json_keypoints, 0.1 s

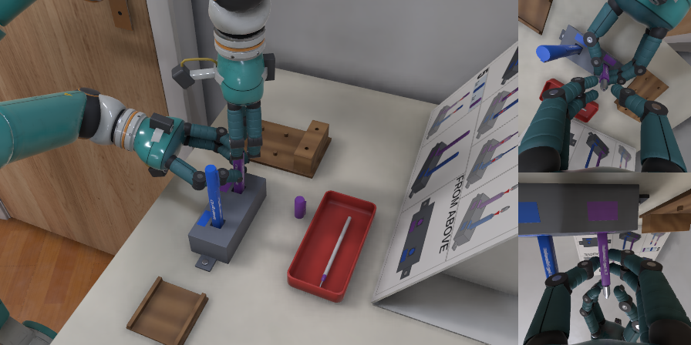R 496 313 81, 96 12 -25, -12 99 0, 8, tips 0 -13 145, 12 12 146, -12 11 146. L 508 319 134, -2 -4 -100, -52 86 -2, 17, tips 0 18 145, 12 -17 147, -12 -16 147. Camera 756 -166 638, -29 63 -72, 92 39 -3
{"right": {"points": [380.5, 299.0, 110.7, 497.6, 299.5, 81.2, 494.3, 326.8, 81.2], "thumb": [0.0, -13.1, 144.7], "index": [11.5, 11.6, 146.1], "middle": [-11.5, 11.4, 145.9]}, "left": {"points": [510.4, 323.4, 254.3, 498.0, 335.0, 134.0, 517.4, 303.0, 134.8], "thumb": [0.0, 17.8, 145.0], "index": [11.5, -17.1, 146.9], "middle": [-11.5, -16.5, 146.6]}}

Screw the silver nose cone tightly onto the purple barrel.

{"right": {"points": [384.2, 300.3, 110.5, 500.9, 304.9, 81.2, 498.4, 324.8, 81.2], "thumb": [0.0, 2.2, 137.8], "index": [11.5, 1.9, 142.4], "middle": [-11.5, -1.4, 140.3]}, "left": {"points": [511.2, 324.3, 253.6, 498.8, 335.7, 133.4, 517.7, 304.5, 134.0], "thumb": [0.0, 16.3, 145.5], "index": [11.5, -14.5, 146.9], "middle": [-11.5, -14.6, 146.7]}}
